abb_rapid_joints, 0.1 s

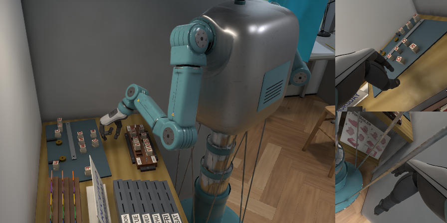R joints -32 29 -29 121 5 -49 -2, 161 -151 -5, -11 -10 -99, 76 63 -15, 96, tips 15 -12 123, 21 106 124, 4 106 125. L joints -19 19 -4 122 -20 -88 73, 294 366 71, -1 1 -100, -48 -88 0, 14, tips 15 -26 124, 15 -68 126, 7 -44 74. Torso joints 431. Base. Camera -578 987 869, 57 -63 -53, -71 -70 7
T_ROB_R: MoveAbsJ [-31.7,28.6,-28.8,120.6,4.8,-48.7,-1.6], vmax, fine, tool0;
T_ROB_R: g_MoveTo 96.0;
T_ROB_R: Set_thumb [15.0,-12.0,123.1];
T_ROB_R: Set_index [21.2,105.6,124.2];
T_ROB_R: Set_middle [4.0,106.3,125.3];
T_ROB_L: MoveAbsJ [-18.8,19.2,-4.3,122.0,-19.6,-87.9,73.1], vmax, fine, tool0;
T_ROB_L: g_MoveTo 14.5;
T_ROB_L: Set_thumb [14.8,-26.2,124.0];
T_ROB_L: Set_index [15.4,-67.8,125.6];
T_ROB_L: Set_middle [6.6,-43.5,74.0];
Set_torso [431.1];
Set_base [0.0,0.0,0.0];

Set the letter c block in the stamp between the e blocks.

T_ROB_L: MoveAbsJ [-9.1,21.7,-2.1,112.5,-14.4,-86.1,70.0], vmax, fine, tool0;
T_ROB_L: g_MoveTo 14.6;
T_ROB_L: Set_thumb [14.9,-26.1,124.0];
T_ROB_L: Set_index [14.9,-67.3,125.5];
T_ROB_L: Set_middle [6.5,-43.7,73.6];
Set_base [-0.3,0.0,0.0];
